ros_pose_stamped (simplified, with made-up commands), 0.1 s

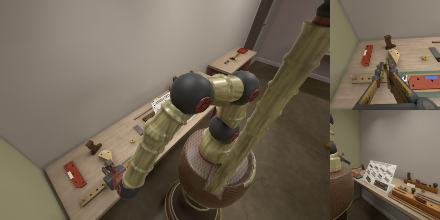R 477 358 159, 79 -15 -59, -21 -98 -2, 6. Base. Camera 50 516 914, 36 -63 -69, -86 -51 2
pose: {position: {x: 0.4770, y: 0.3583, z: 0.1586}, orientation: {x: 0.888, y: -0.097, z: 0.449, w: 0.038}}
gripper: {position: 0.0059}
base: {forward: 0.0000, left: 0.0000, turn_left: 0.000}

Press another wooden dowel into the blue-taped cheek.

pose: {position: {x: 0.4640, y: 0.3062, z: 0.1790}, orientation: {x: 0.885, y: -0.100, z: 0.452, w: 0.040}}
gripper: {position: 0.0004}
base: {forward: 0.0001, left: 0.0000, turn_left: 0.000}
